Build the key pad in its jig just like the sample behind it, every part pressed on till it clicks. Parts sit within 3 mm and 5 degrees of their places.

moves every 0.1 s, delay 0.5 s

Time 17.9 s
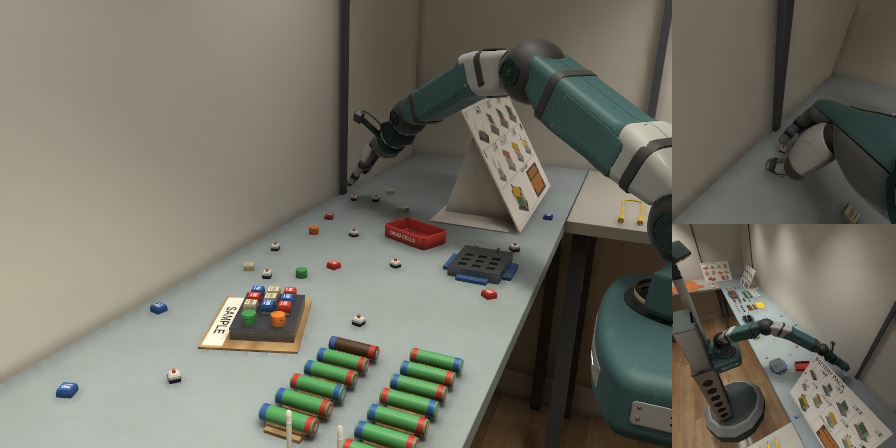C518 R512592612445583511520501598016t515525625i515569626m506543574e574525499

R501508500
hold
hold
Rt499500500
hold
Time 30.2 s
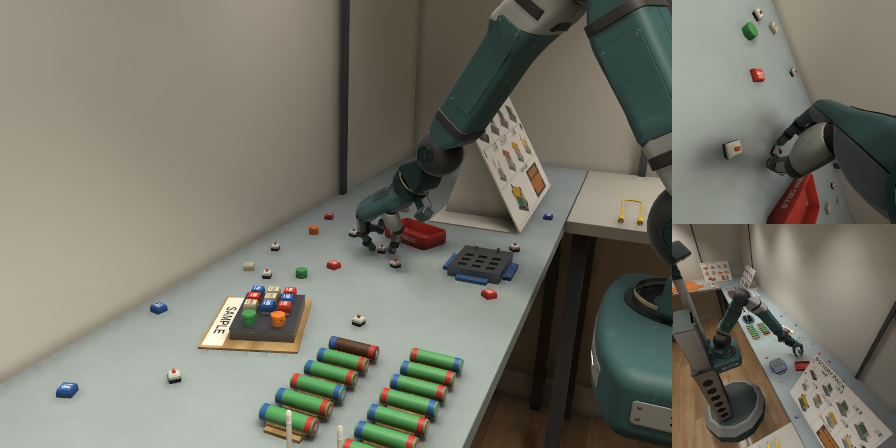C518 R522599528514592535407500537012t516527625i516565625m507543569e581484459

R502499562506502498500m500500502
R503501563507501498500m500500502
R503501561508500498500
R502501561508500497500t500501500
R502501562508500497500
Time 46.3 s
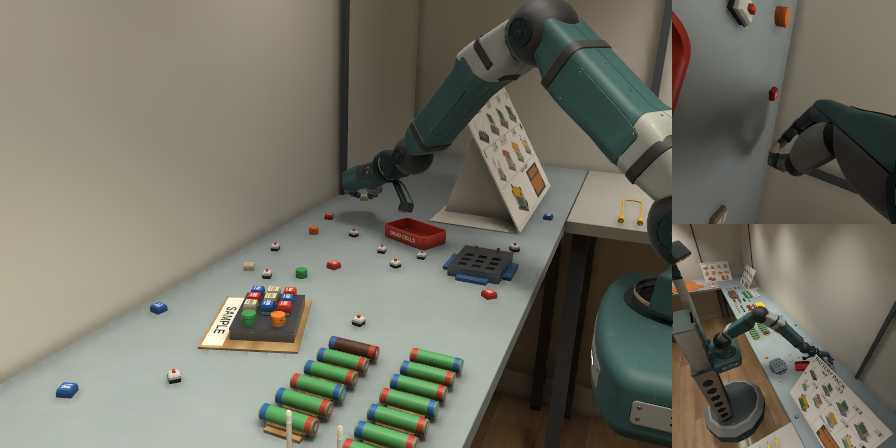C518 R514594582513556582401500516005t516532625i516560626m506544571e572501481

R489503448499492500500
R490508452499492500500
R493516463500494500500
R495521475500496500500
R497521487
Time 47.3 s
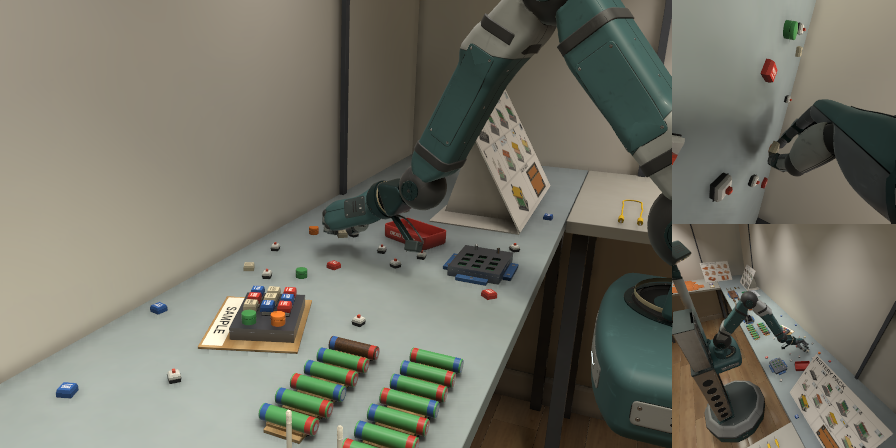C518 R503599533492556583400500491005t516532625i516560626m506544571e568492464

R499499501487505499500t500505499i500495499m500500498
R499498502485507499500t501505499
R499498502485507499500m500500498
R499498502486508500500
R499499502486509500500
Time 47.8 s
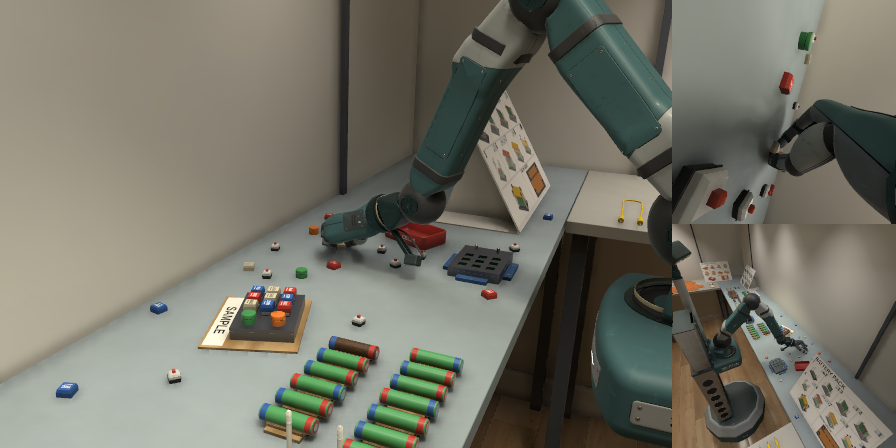C518 R503603533493557582400500491005t515532625i516560626m506544571e568493465

R499499503487509501500
R499499502488509501500t501504499i501496499
R499500501492506501500t500501500i500499500
R500500501t500499500i500501500
Rt500497500i500503500
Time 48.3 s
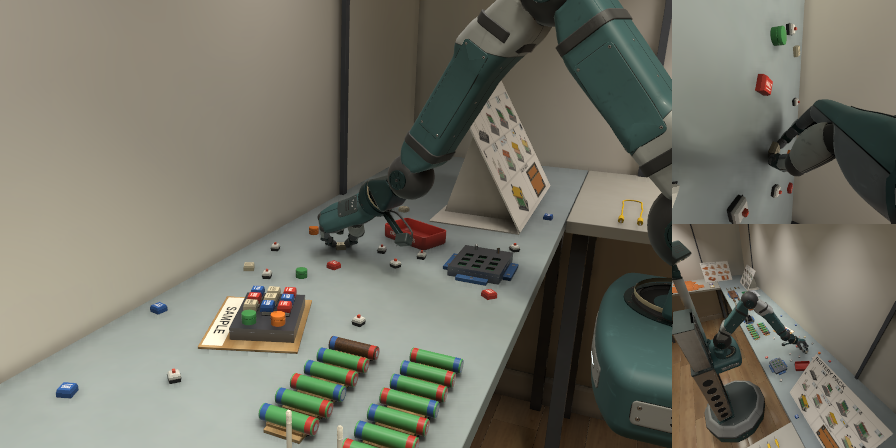C518 R503603533504578562400500506005t515532625i516560626m506544569e570491463

Rt500495500i499505500
Rt500494499i499508499m500500502
Rt500498500i499508499m500499503
Ri500504500m500499504
Ri500500501m500500502
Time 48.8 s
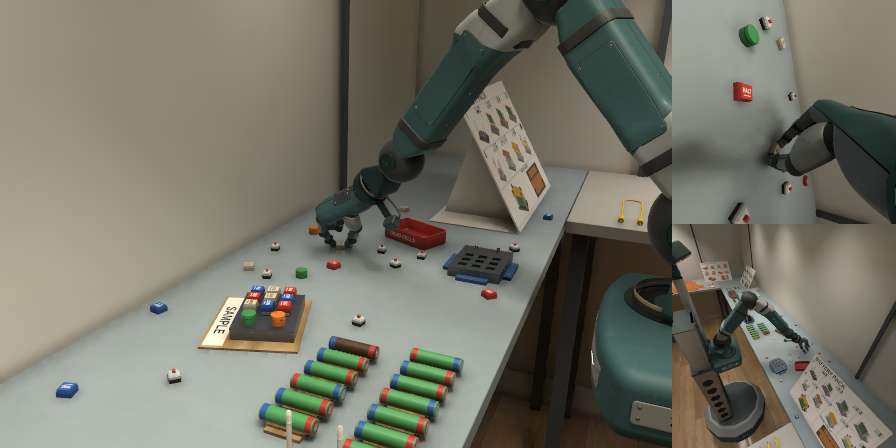C518 R503602533508585552401500515007t515530625i515560626m506544569e570491464

Ri500498500m500500502
R500499500m500501502
hold
hold
hold
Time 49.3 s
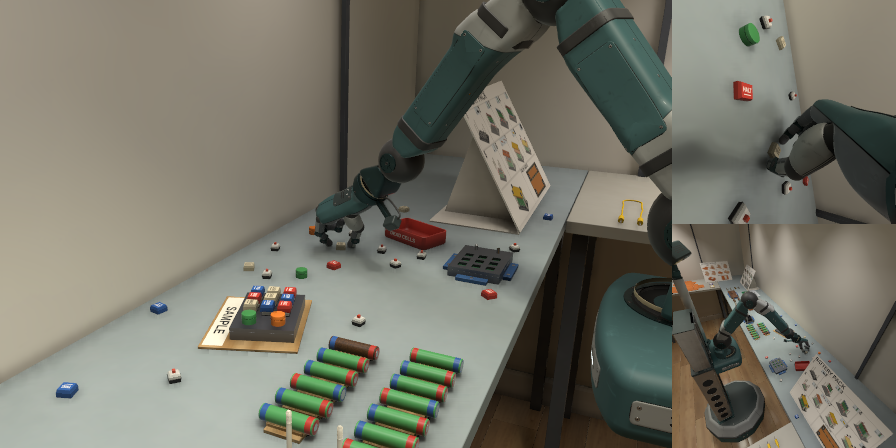C518 R503602533508585552401500515015t515526625i515568626m506543572e570491464

R500499500
R500496500e500497500
R500493500e500493500
R500489500e499489501
R500486500e499485501
R500482500e499482500
R500479500e500480500
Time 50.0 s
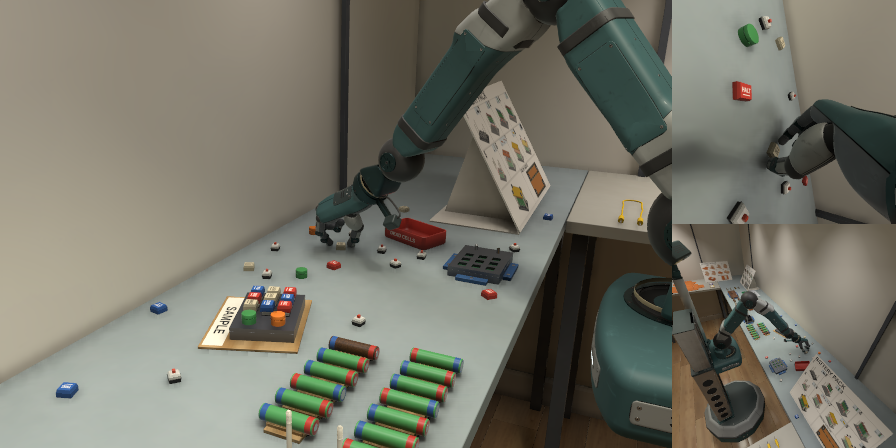C518 R503602533508585552401500515014t515526625i515567625m507544574e571490464

R500476500e501478499
R500474500e502477498
R500475500e502478498
R500479500e501480499
R500482500e499481501
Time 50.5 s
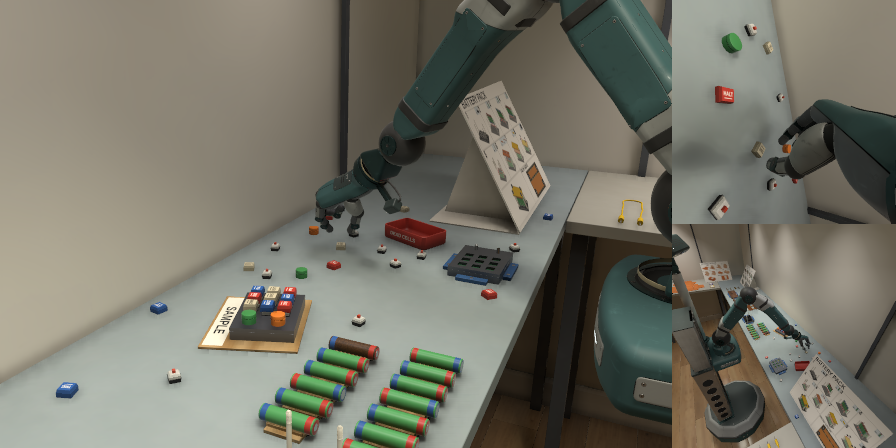C518 R502593533508585552401500515014t515526625i515567625m507544574e571482464

R500481500e499480501
R500480500e500479500
R500479500e500479500
R500478500e500479500
R500479500e500479500
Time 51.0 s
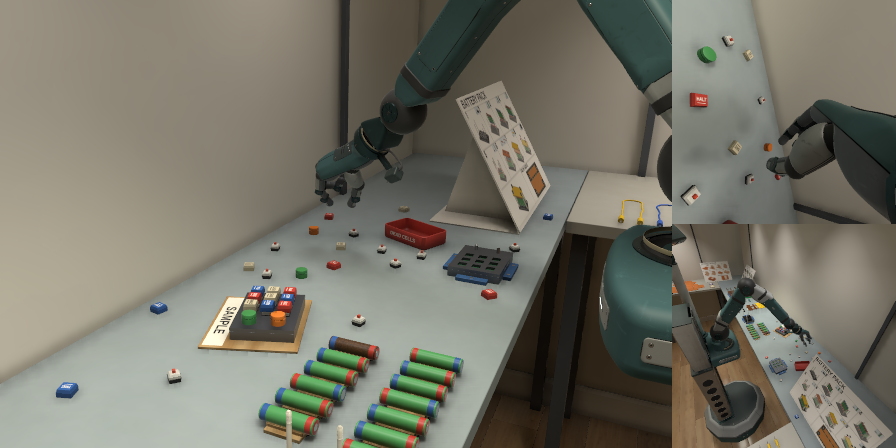C518 R502580533508585552401500515014t515526625i515567625m507544574e571470463

R500480500e500480501
R500480500e500480500
R500479501e500480500
R500480500e500480500
R500480500e500480500
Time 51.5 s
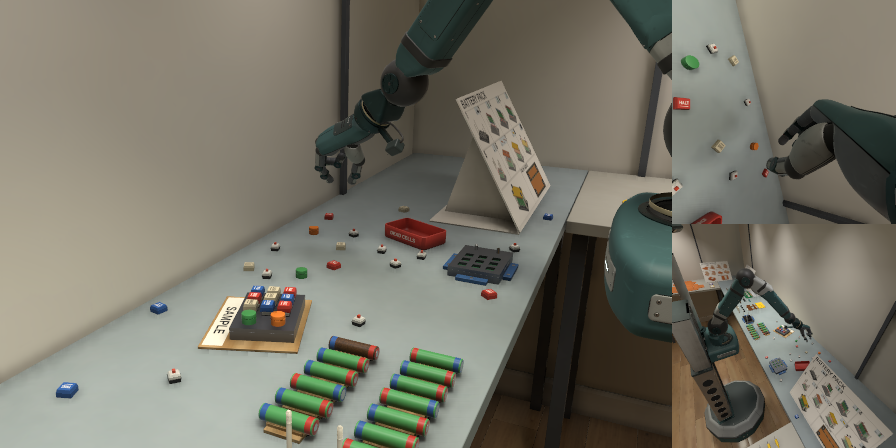C518 R502569533508585552401500515014t515526625i515567625m507544574e571458463

R500481500e500480500
R500481500e500480500
R501481500e500480500
R501479500e500479500
R500478500e500478500
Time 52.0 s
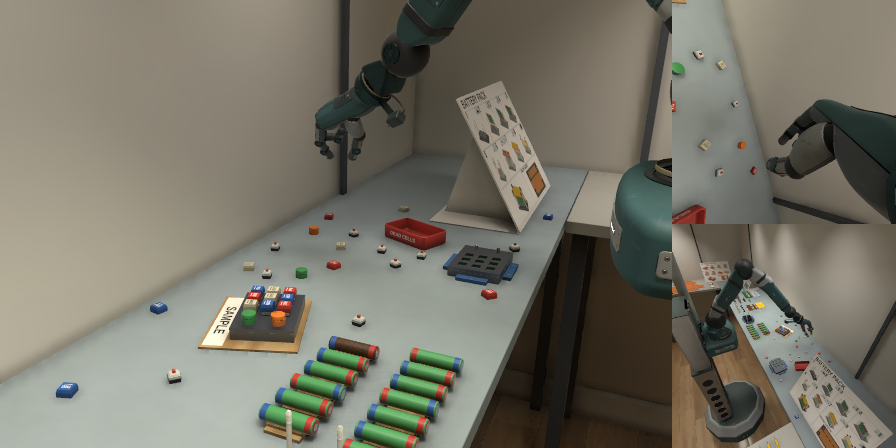C518 R502558533508585552401500515014t515526625i515567625m507544574e571448463

R500478500e500478500
R500480500e499479501
R500479500e500479500
R500478500e500479500
R500479500e500479500
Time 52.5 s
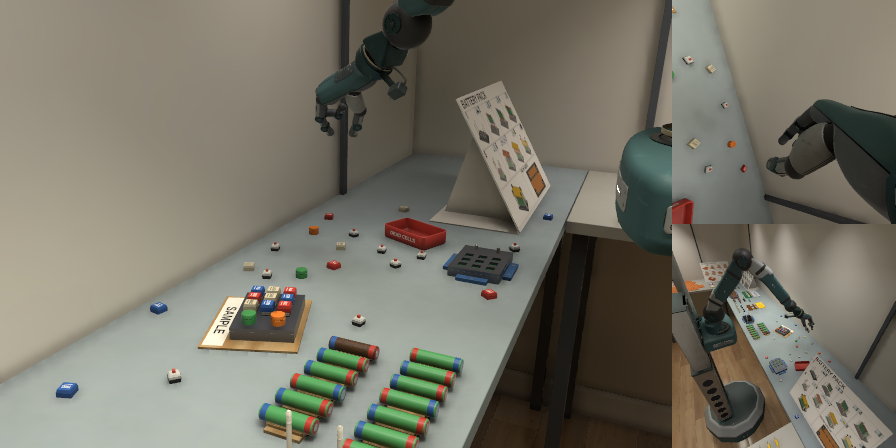C518 R502546533508585552401500515014t515526625i515567625m507544574e571436463

R500479500e500479500
R500480501e500480500
R500480501e500480500
R500480500e500480500
R500480500e500480500
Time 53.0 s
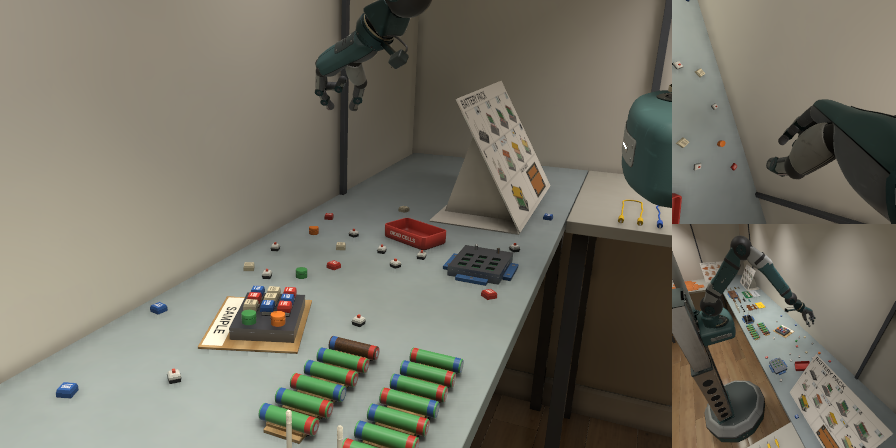C518 R502535533508585552401500515014t515526625i515567625m507544574e571425463

R500480500e500480500
R500482500e499481501
R500485500e497482502
R500490500e498487502
R500493500e499492501
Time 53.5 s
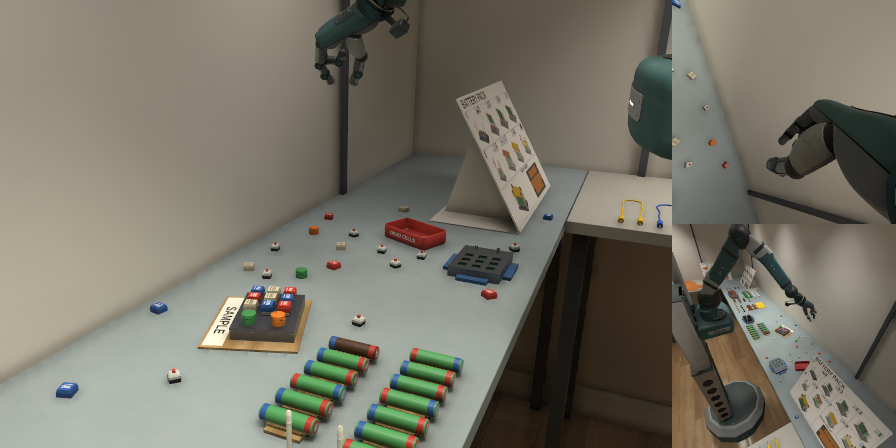C518 R502524533508585552401500515014t515526625i515567625m507544574e571414463

hold
hold
hold
hold
R511498497500501500500t500498500i500502500
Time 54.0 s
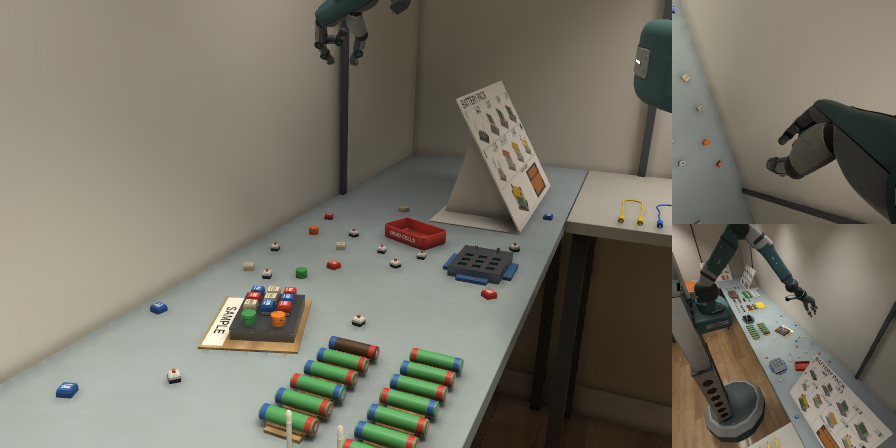C518 R502518533508585552401500515014t515526625i515567625m507544574e570406464

R522500494500502500500
R532509492500504500500
R536522491499505500500
R529541494499504500500
R518558497499503500500
R511566498498503500500
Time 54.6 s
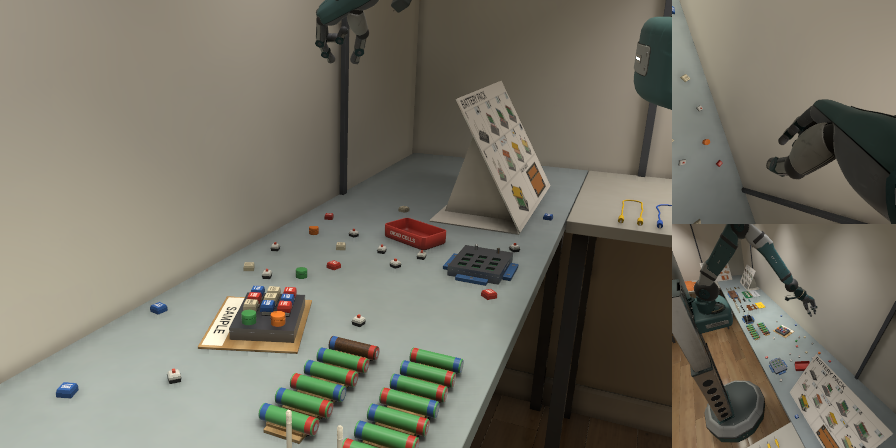C518 R505517532508585552401500516015t515526625i515568625m507544574e573404463

R507567499
R506566499499502500500
R504566499498502500500
R502566499
R501565499499501500500
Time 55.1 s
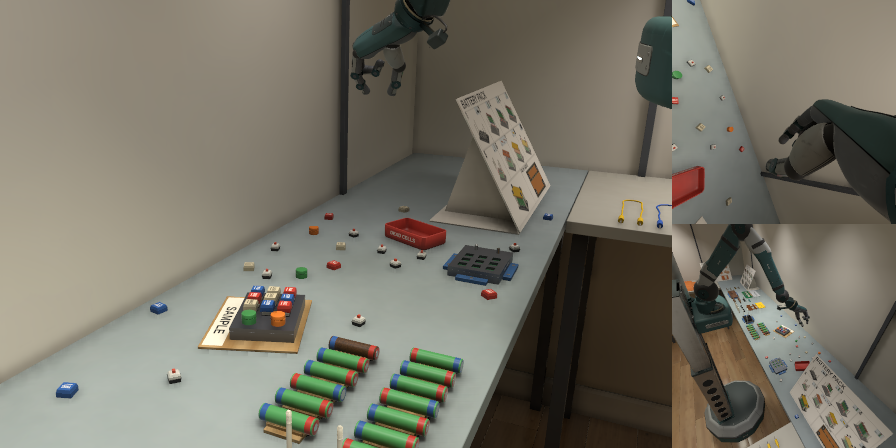C518 R520541529512586549403500524017t515525625i515569625m507544574e567414473

R501559499499501501500
R501552499
R500544499
R499535499
R499526499
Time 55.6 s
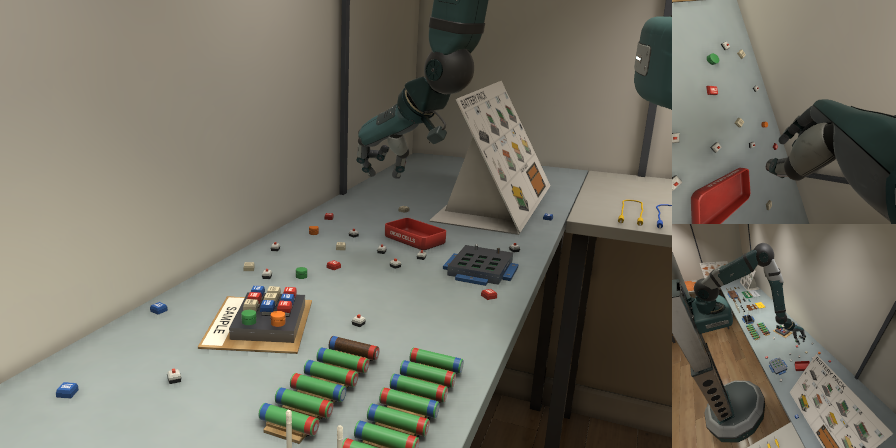C518 R522574528513588546403501526017t515525625i515569625m507544574e555443487

R500518499
R500509499
hold
hold
Rt501502500
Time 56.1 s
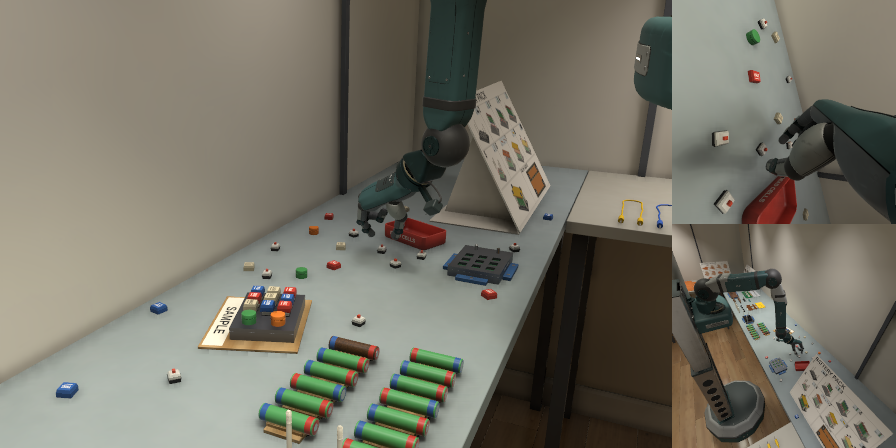C518 R522599528513588546404500527017t515525625i515569625m507544574e551464491

R499499501t501505499i500498500m500500499
Rt500506500i500496500m499500500
Rt500505500i501489500
Rt500504500m500500501
Rt500505500i500495500
Ri500498500
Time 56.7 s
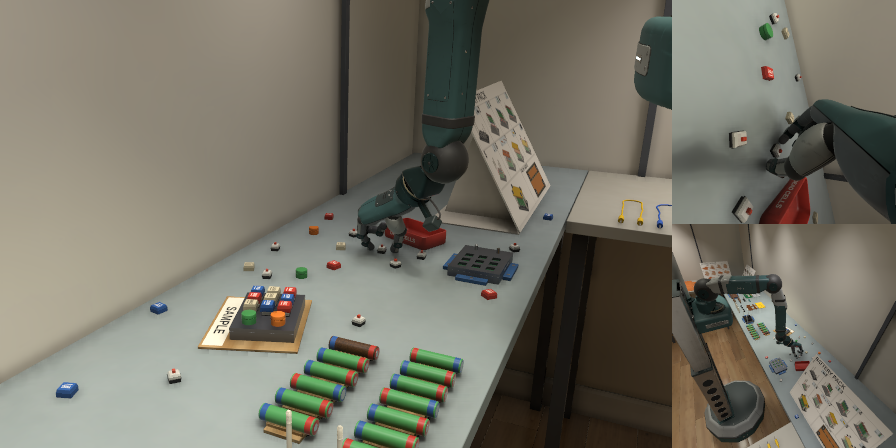C518 R522602528513588546404500527015t515526625i515568625m507544574e551467491

Rt500501499i500498499
Ri500496499m500500498
Rt501502499i501495499m500500497
R500501500m500500497
Rt500504500
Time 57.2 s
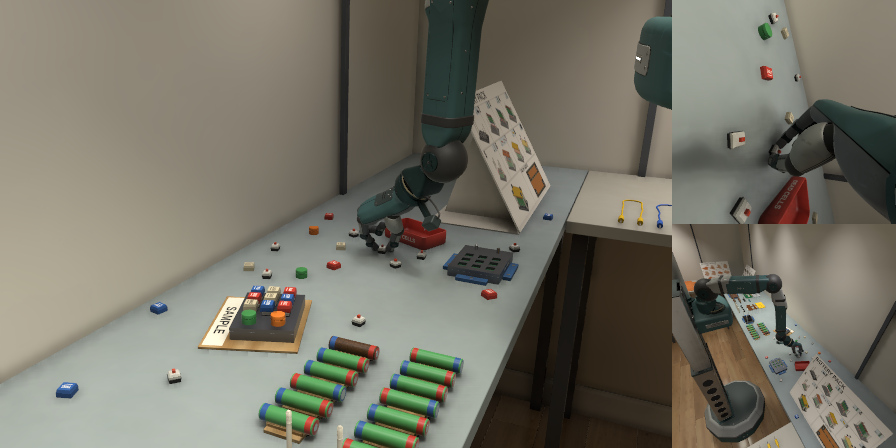C518 R522602528513588546404500527004t515532625i516559626m506544574e551467491

R501491499m500500499
R504478498500501500500
R516469495499502500500
R532467489499505500500
R548477484499507500500
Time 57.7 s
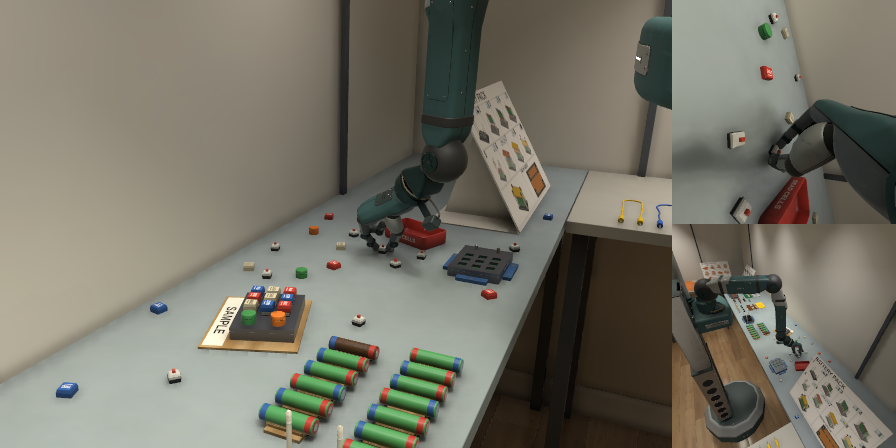C518 R522602528513588546404500527004t515532624i516557625m506544572e551467491

R558489481499509500500
R558498482499509500500
R552503484500509500500
R541510488500508500500
R529516491500506500500
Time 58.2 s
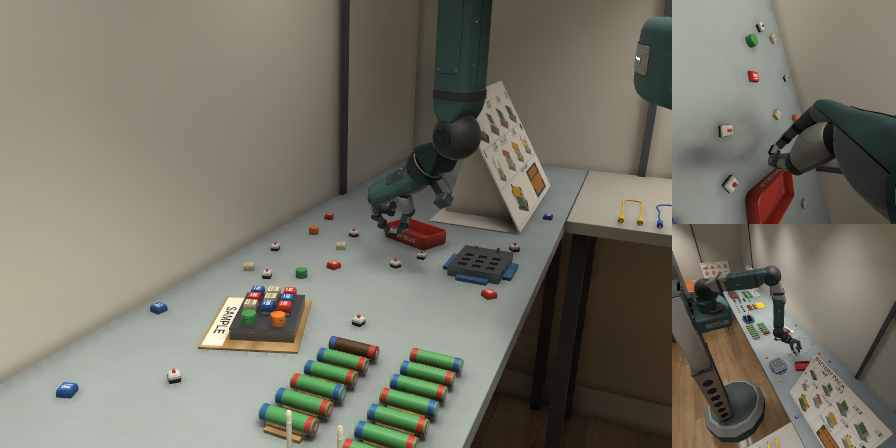C518 R531589524515588544405500532004t515532625i516557626m506544571e556452492

R516518496
R506516499500501499500
R501510501
hold
hold
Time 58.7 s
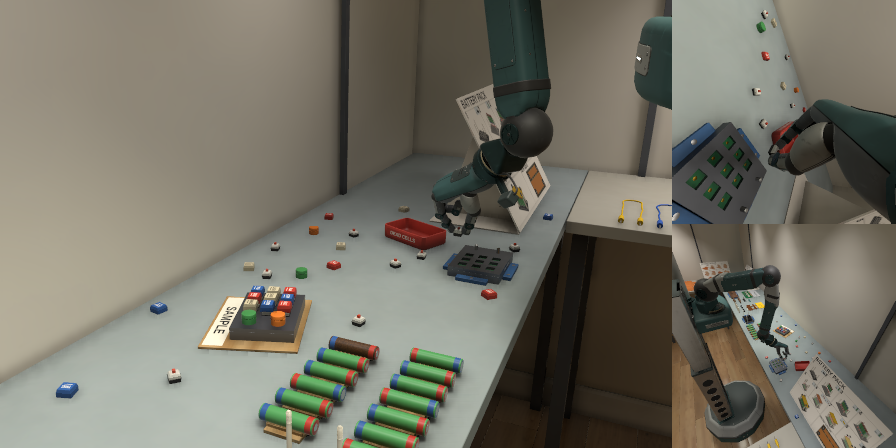C518 R557590515520589541411499546004t515532625i516557626m506544571e564457499

hold
R499500501499499499500
R498500501499498498500
R499501501
R500502500
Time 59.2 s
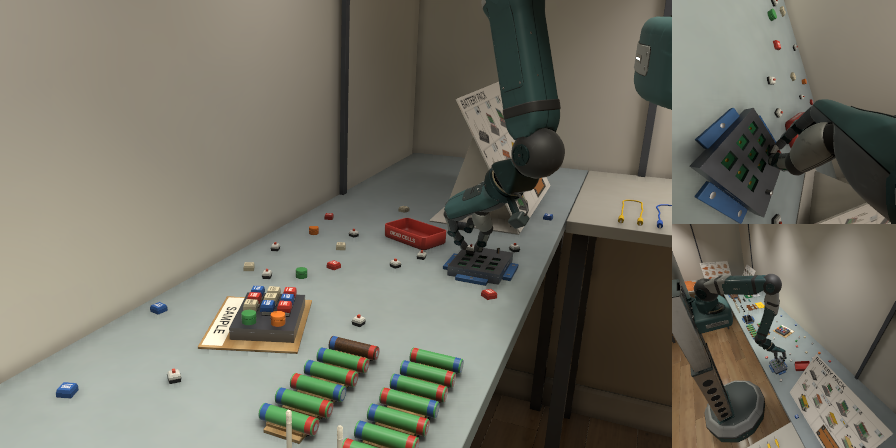C518 R560596514522589540412500547004t515532625i516557626m506544571e565462501

R500503500
R500503500t501504499i500498499m500500499
hold
Rt501503499
Rt500501500i500499500
Rt499498500i500501500m500500501
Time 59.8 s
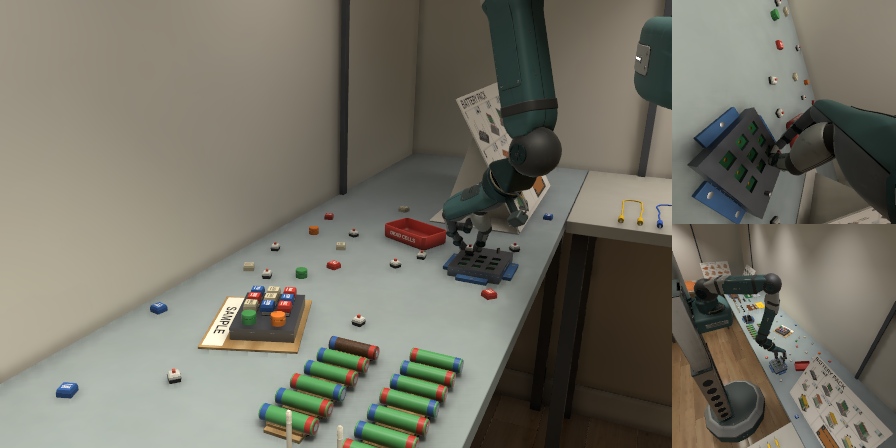C518 R559597515523589540411502546004t515532625i516557626m506544571e565462501

Rt500496500i500503500
Rt500495500i500505500
Rt500495500i499508500m500500501
Rt500498500i499506500m500500502
hold
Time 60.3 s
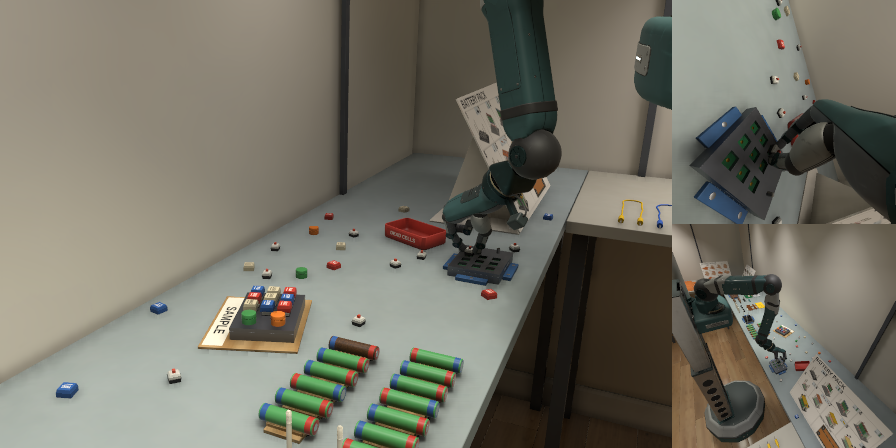C518 R559597515523589540411502546004t515532625i516558626m506544570e564462501

hold
Rm500499501
R500499500499501500500
R499492501499503502500
R499486502498506505500
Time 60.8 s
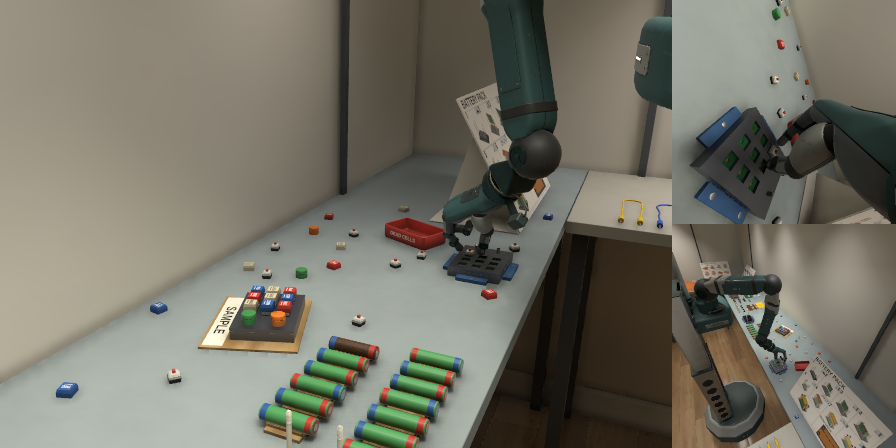C518 R559597515523589540411502546014t515527625i515566625m506544573e564462501

R498488504496514512500
R498493507494521518500
R498498509494522520500
R497501509495519518500
R498501505497511511500
hold
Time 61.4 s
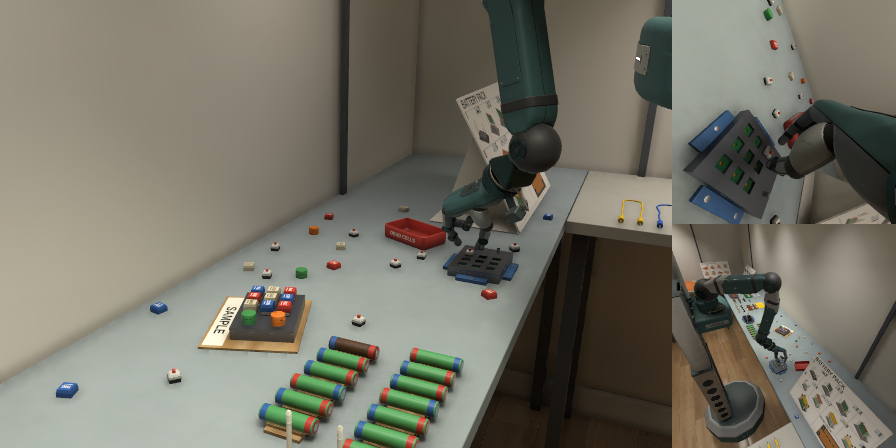C518 R559594515520591536415498552013t515527625i515566625m506543574e565458500

hold
R501503500500500500500
R501505500
R500505500
R500505500
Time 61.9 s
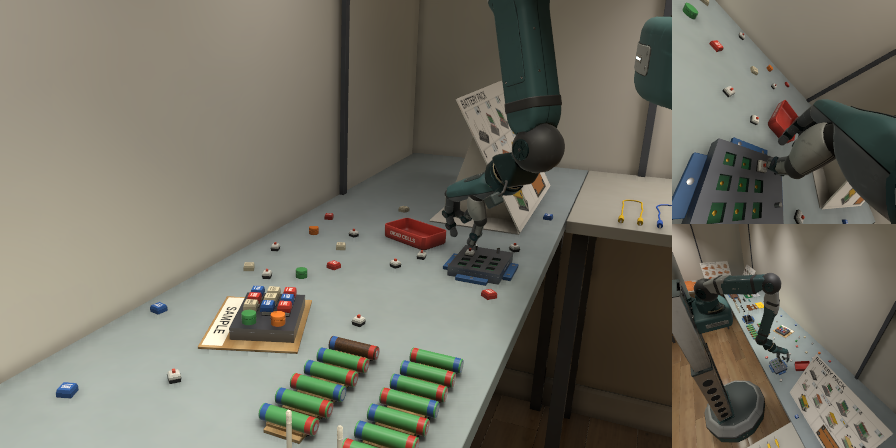C518 R557593518503597524437483576013t515527625i515566625m506543574e568460502

R500506500
R500507501t501499500
R499507501
R499505501500500500500t501497501
R499500502t502496501
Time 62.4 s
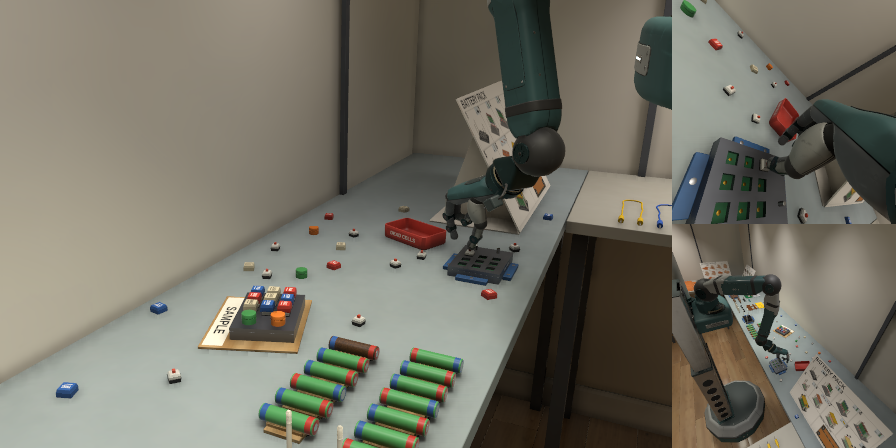C518 R557595518503597524438483576012t514528624i515566625m506543574e568462502

R499494502
R499494500t502496501
Rt500499500
Rt499501500
hold
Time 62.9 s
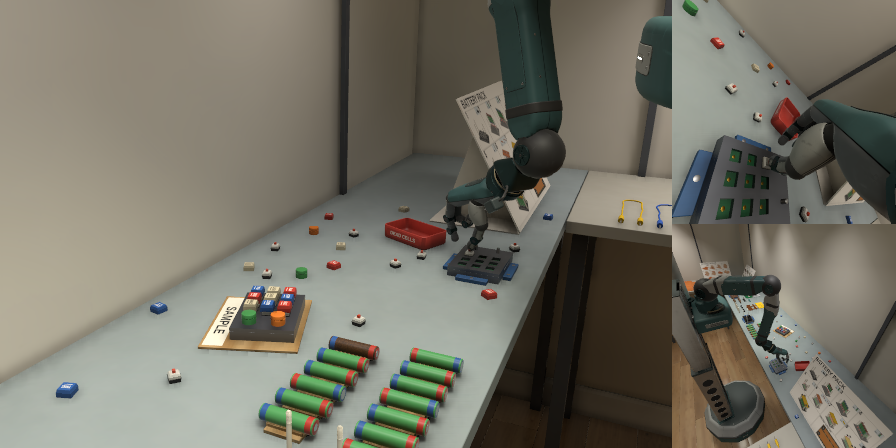C518 R558595518503597524438483576010t514530624i515566625m506543574e568462502

R499499501t499499500i500502500
R495492501500497498500t500498500
R488485501501493496500i500502500
R478488503503487492500
R470495504504482488500
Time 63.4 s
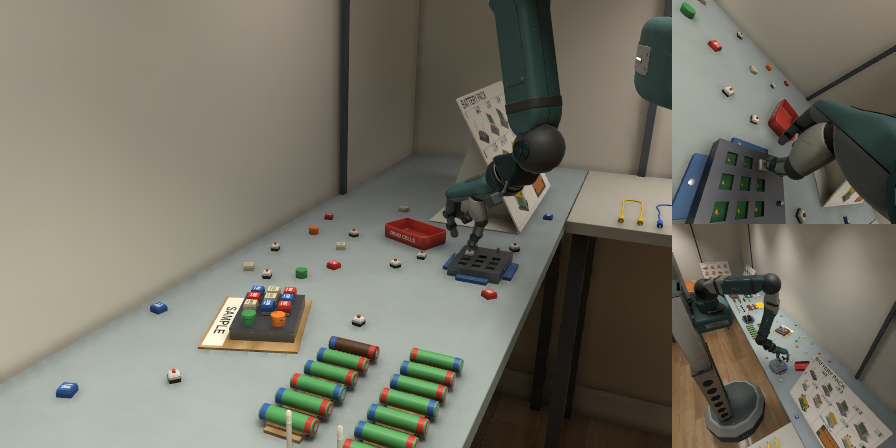C518 R557593518503597524438483576013t515526624i515566625m506543574e568460502

R467505505504480487500
R469512504504480487500
R479521501503484489500
R488526500503489493500
R494525499502494497500
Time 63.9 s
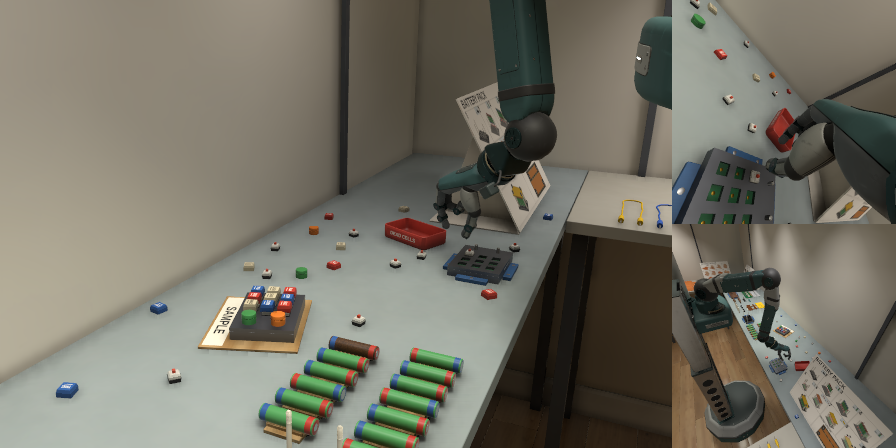C518 R551589519508596528426487566016t515525625i515569625m506543574e563453498

R498519499
R500510499500500500500
hold
hold
Rt500502500i500499500
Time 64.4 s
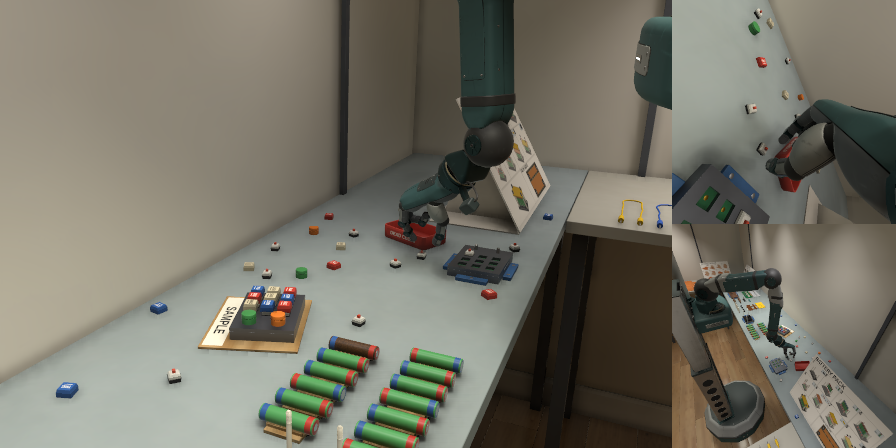C518 R540600521517591537409500541016t515525625i515569625m506543574e557462495

Rt500505499i500496499m500500499
R500499500t500505500i500495500m500500501
Ri500496500m500500501
Rt500503500i500498500m500500499
Rt500503500i500496500m500501500
Rt500504500i500496500
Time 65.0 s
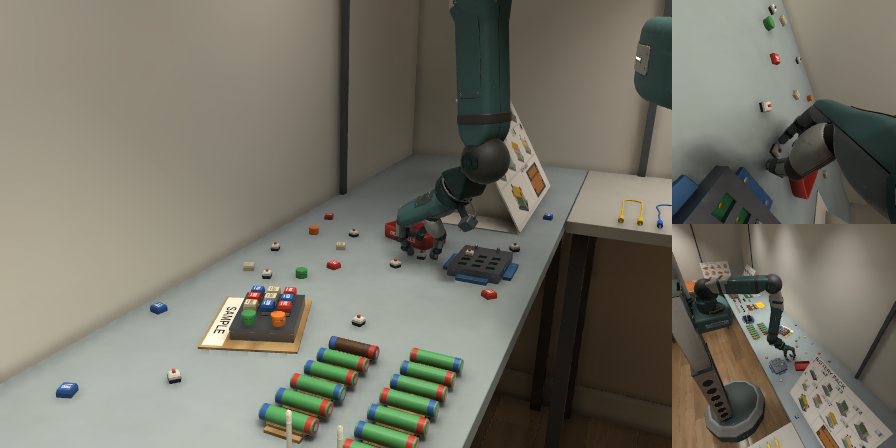C518 R540602521517591537409500541012t515528624i515566625m507543574e556464495

Rt500504500i500496500m500500501
Rt500502500
Rt500503499i501496499m500500499
Rm500500497
Rt500504499i501496499
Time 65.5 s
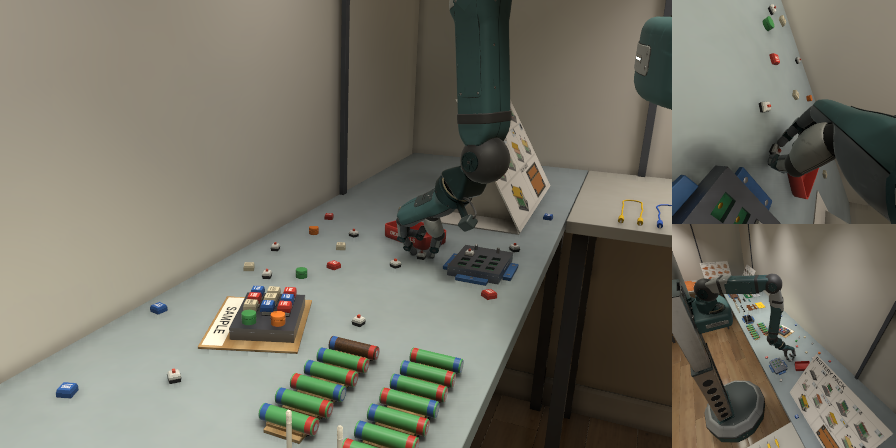C518 R540602521517591537409500541005t515533624i515561625m507544574e556464495

R500501499503496498500m500500497
R500502499508492497500m500500497
R500502498510490497500m500500497
R500502498510491497500t500503499i500497499m500500499
R500501499506494498500t500501500i500499500m500500501
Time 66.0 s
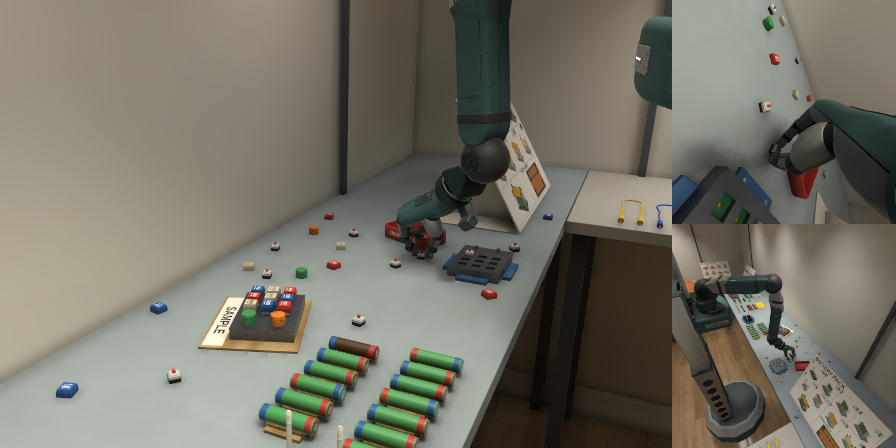C518 R540602521517591537409500541003t515534624i516559625m507544572e556464495

Rt500499500i500501500
Rt500497500i500503500
Rt500496500i500504500
hold
Rm500500502
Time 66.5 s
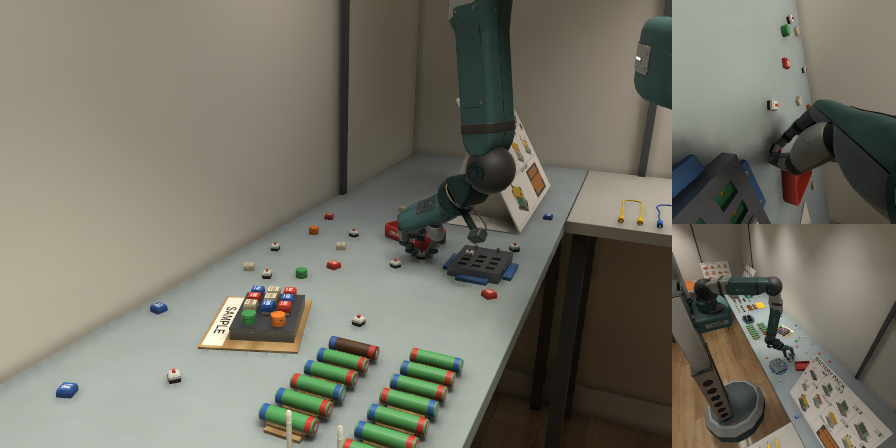C518 R540602521515584552404500528003t515534624i516560625m507544569e555468495

Ri499501500
Rt500499500m500500502
Rm499500502
R500499500
hold
Rm500500501
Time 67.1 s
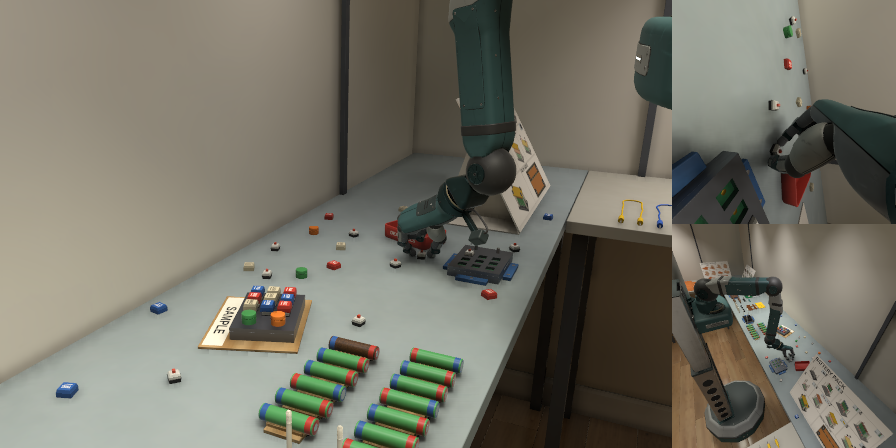C518 R539602521515584552404500527010t515529624i515564625m507544572e555468495

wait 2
R500500500501499500500
Rt500505500i500495500
hold
Ri501494500
Rt500501500i500498500
Rt501502499i501497499m500500499
R500502500t501504499i501496499m500500497
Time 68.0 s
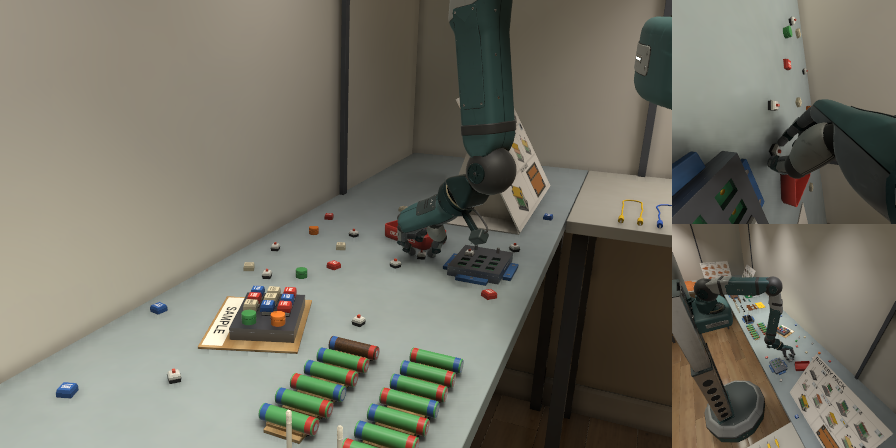C518 R539602521515583553404500527010t515529624i515564626m506544574e555468495

hold
R501493500i500497499
R502482500500500500500m500500499
R509472497501502501500m500500499
R519469493501505503500
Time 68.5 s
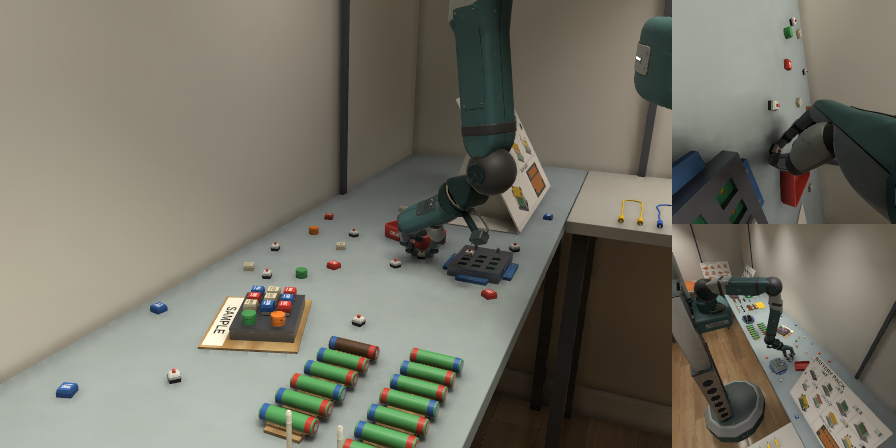C518 R539602521515583553404500527003t515533624i516559626m506544573e555468495

R532477489501508505500
R542488487502510505500
R543497486502510505500
R539503487502510504500
R530510490501508503500
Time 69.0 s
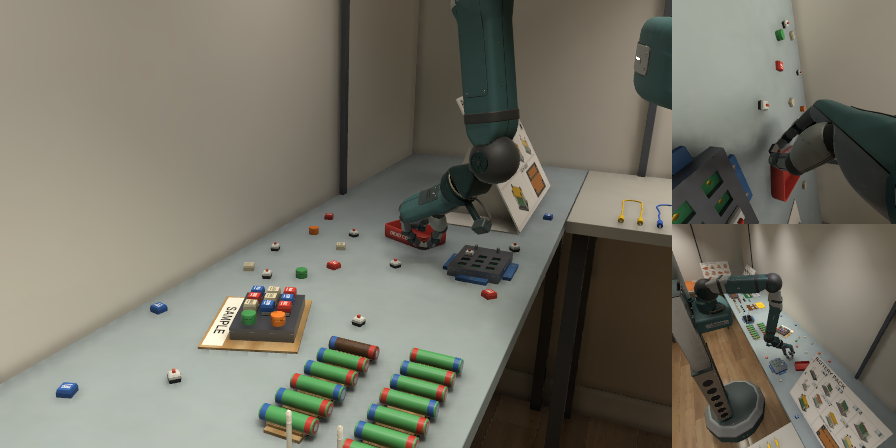C518 R542594520515583554404498529003t515533624i516559625m506544571e557459495

R520515494501505502500
R511516498
R504514500500501500500
hold
R500502500
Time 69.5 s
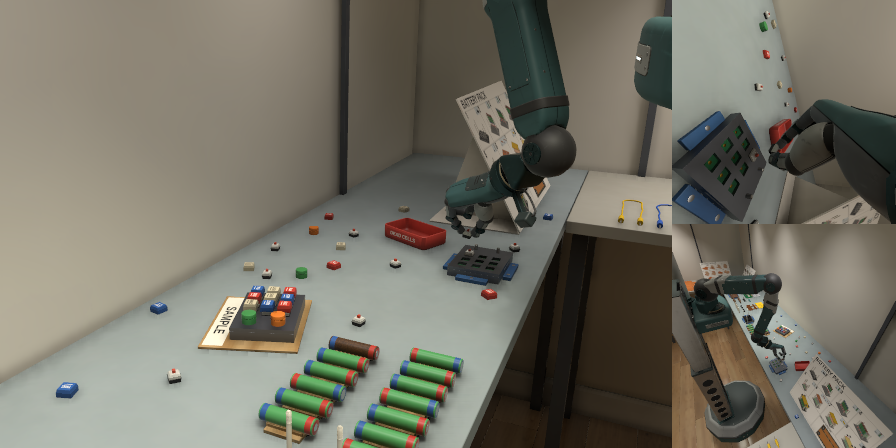C518 R563591512516583553412489545003t515533624i516559625m506544571e565465502

R500500500
hold
hold
R499501501499498497500
R499502501498497495500
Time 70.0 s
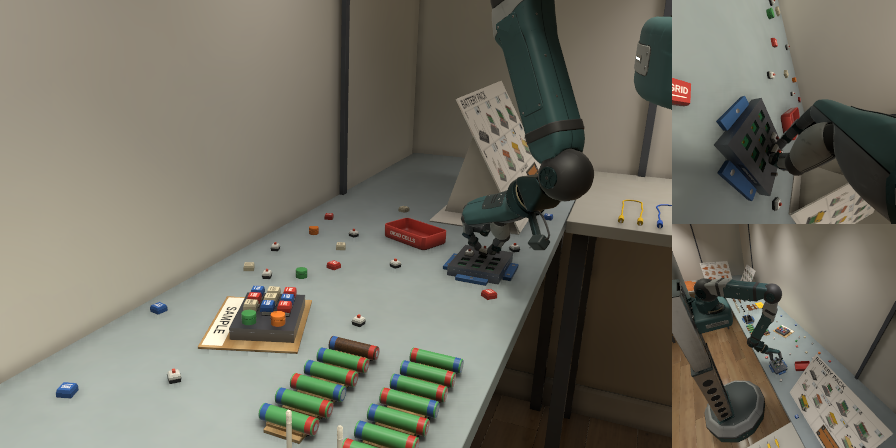C518 R566596512517583553413488547003t515533624i516559625m506544571e567472503

R499502501498498496500
hold
R500501500
Rt500502500i500498500
Rt500501500i500499500
Rt500499500i500501500
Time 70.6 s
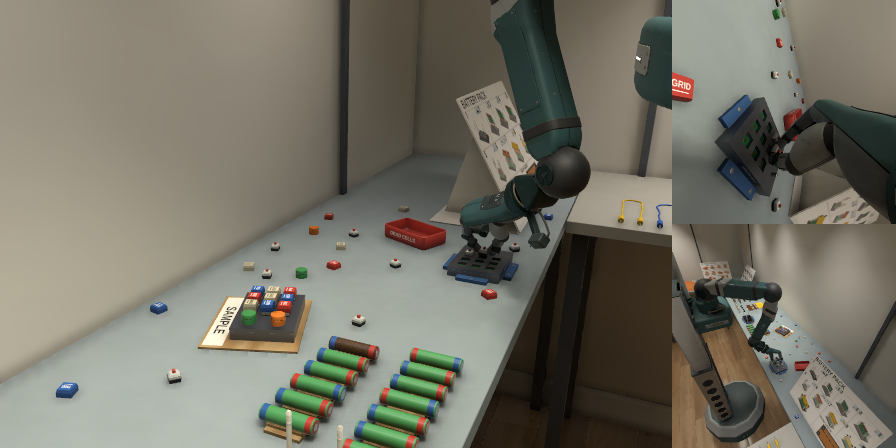C518 R565597512520583552411493545003t515533624i516559625m506544571e567470503

Rt500497500i500503500
Rt500496500i499505500
hold
Rm500500501
Ri500504500
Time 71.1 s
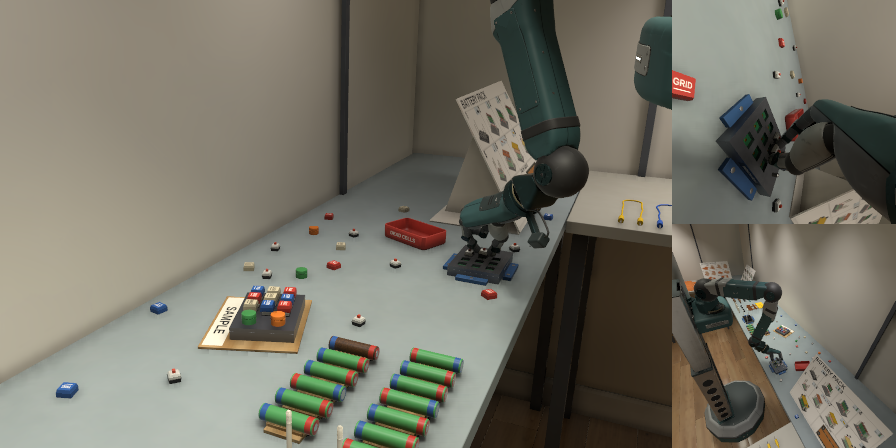C518 R565597512520583552411494545004t515532625i516559626m506544571e567470503

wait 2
Ri499504500
hold
R499499500i499505501
hold
R499497501t500498500i499506501m500500501
